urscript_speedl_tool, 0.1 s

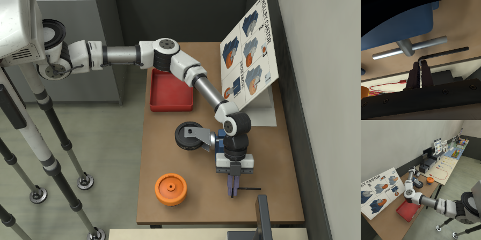R 135 1114 524, -3 83 -56, 100 1 -4, 5. Camera 1150, -2 81 58, 100 3 0

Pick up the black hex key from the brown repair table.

speedl(in_tool([-0.057, -0.009, -0.120, -0.37, 0.64, -0.83]), a=5)
rq_move(254)
